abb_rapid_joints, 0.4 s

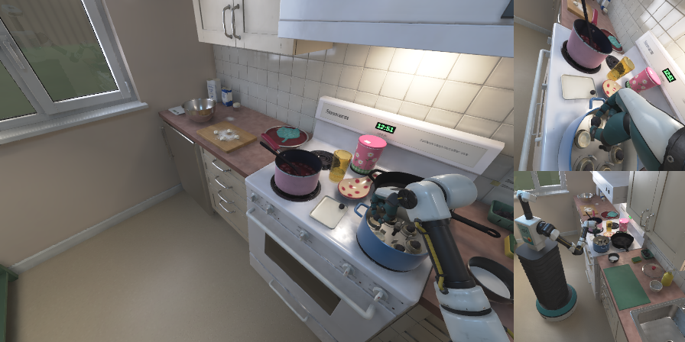R joints 21 36 109 40 -90 3, 498 -367 1064, -2 -1 -100, 98 18 -3, 8, tips 15 30 124, 16 63 125, 7 43 68, -10 41 61, -22 40 55. Torso joints 449. Base. Head 2 38. Camera 78 -3 1564, 79 3 -62, 3 -100 0
MoveAbsJ [20.8,36.2,109.4,40.4,-90.3,2.5], vmax, fine, tool0;
g_MoveTo 8.3;
Set_thumb [15.4,30.0,124.1];
Set_index [15.8,63.4,124.9];
Set_middle [6.6,43.2,68.5];
Set_ring [-9.8,41.3,60.7];
Set_little [-21.6,39.5,55.0];
Set_torso [449.0];
Set_base [0.0,0.0,0.0];
Set_head [2.0,38.0];

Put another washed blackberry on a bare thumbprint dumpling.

MoveAbsJ [13.0,49.6,112.1,53.5,-79.5,3.2], vmax, fine, tool0;
g_MoveTo 0.0;
Set_thumb [15.5,33.6,123.2];
Set_index [15.5,60.3,124.1];
Set_middle [6.4,43.3,69.1];
Set_ring [-9.9,41.4,61.3];
Set_little [-21.5,39.5,54.9];
Set_base [0.1,0.1,0.0];
